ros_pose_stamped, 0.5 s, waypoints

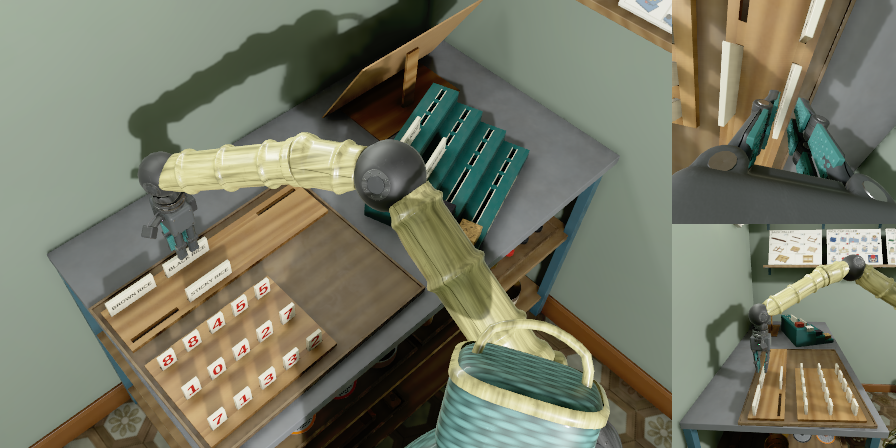R 891 118 92, 1 -1 -100, 98 19 0, 22. Base. Camera -47 293 1337, 52 -31 -80, -52 -85 0
pose: {position: {x: 0.8912, y: 0.1183, z: 0.0919}, orientation: {x: 0.635, y: 0.773, z: 0.000, w: 0.004}}
gripper: {position: 0.0222}
base: {forward: 0.0000, left: 0.0000, turn_left: 0.000}

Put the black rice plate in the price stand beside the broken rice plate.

pose: {position: {x: 0.8924, y: 0.1170, z: 0.0475}, orientation: {x: 0.635, y: 0.773, z: 0.004, w: 0.003}}
